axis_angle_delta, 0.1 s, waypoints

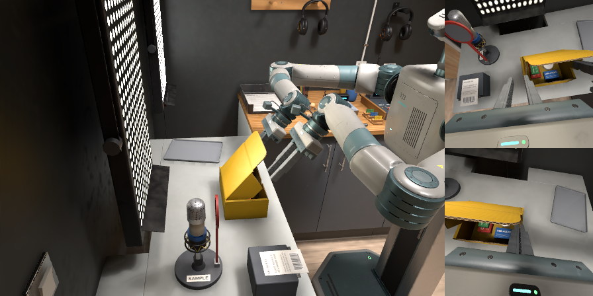R 654 -91 136, 62 0 -79, -1 -100 -1, 2. L 612 121 199, 58 -1 -82, -2 -100 -1, 29. Base. Camera 853 892 754, -9 -86 -51, -100 10 1

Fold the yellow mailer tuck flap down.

right position: 0.1 0.0 0.0; rotation: 0.73 0.32 0.61 0.4; gripper: 0.3
left position: -1.0 0.4 5.8; rotation: 0.23 0.77 -0.59 11.6; gripper: 3.2
base: 0.0 0.1 0.0
